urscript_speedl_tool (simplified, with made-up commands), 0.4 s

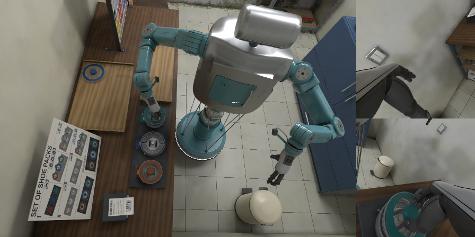R -31 1079 530, 1 100 -1, 48 -1 -88, 34, tips 15 22 125, 24 70 125, 6 71 125. L 502 906 190, 0 100 0, 27 0 96, 96, tips 15 12 123, 21 -106 124, 4 -106 125. Base. Camera 1176, 8 90 42, 100 -9 0

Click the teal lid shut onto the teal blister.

right: speedl(in_tool([0.002, 0.001, 0.044, -0.01, -0.02, 0.00]), a=5)
right: rq_move(206)
right: set_thumb([0.000, 0.000, 0.000])
right: set_index([0.000, 0.000, 0.000])
right: set_middle([0.000, 0.000, 0.000])
left: speedl(in_tool([0.000, 0.000, 0.000, 0.00, 0.00, 0.00]), a=5)
left: rq_move(0)
left: set_thumb([0.000, 0.000, 0.000])
left: set_index([0.000, 0.000, 0.000])
left: set_middle([0.000, 0.000, 0.000])
set_base([0.000, 0.000, 0.000])
